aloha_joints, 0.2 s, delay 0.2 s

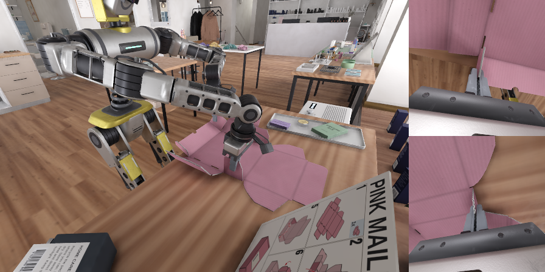R joints 83 2 -108 35 -74 80 -143, 559 -73 828, -14 2 -99, -9 -100 0, 2. L joints 59 52 -78 123 -116 88 -116, 358 181 842, 8 -1 -100, -9 -100 0, 3. Torso joints 404. Base. Camera 726 -516 1231, -45 72 -52, 86 51 -3
[1.033, 0.911, -1.358, 2.151, -2.029, 1.529, -2.022, 0.02, 1.444, 0.027, -1.892, 0.614, -1.287, 1.388, -2.493, 0.02, 0.404, 0.000, 0.000, 0.000]

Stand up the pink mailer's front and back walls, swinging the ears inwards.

[1.107, 0.768, -1.336, 1.853, -1.753, 1.681, -2.178, 0.04, 1.488, 0.115, -1.922, 0.840, -1.344, 1.285, -2.354, 0.03, 0.404, 0.000, 0.000, 0.000]
